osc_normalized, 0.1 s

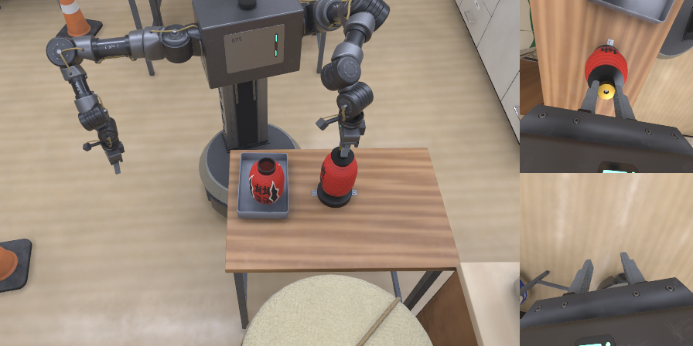R 161 -607 609, 3 -14 -99, -97 -25 0, 50. L 610 144 989, 0 0 -100, -96 28 0, 27. Base. Camera 1347 -316 2032, -56 15 -81, 28 96 -1

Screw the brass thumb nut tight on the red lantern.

[0.000, 0.000, 0.000, 0.000, 0.000, 0.000, 0.09, -0.002, 0.000, 0.000, 0.000, 0.000, 0.000, 0.31, 0.000, 0.000, 0.000]
